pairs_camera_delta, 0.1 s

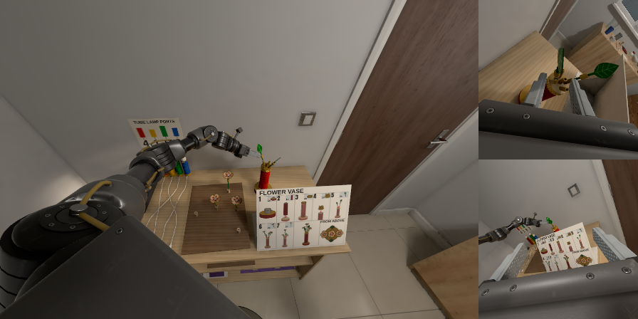R 602 226 284, -43 -54 72, 86 0 51, 110. L 89 -27 843, 86 30 42, 35 27 -90, 39. Base. Head 33 41. Camera 810, 0 -75 -66

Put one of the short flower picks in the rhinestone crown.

R: position x=+0 y=+0 z=+0 | L: position x=-8 y=-3 z=-4 rotation rx=+0.0 ry=+0.1 rz=+0.0 | base forward=+0 left=+0 turn_left=+0.0 | head pan=-0.1 tilt=+0.0
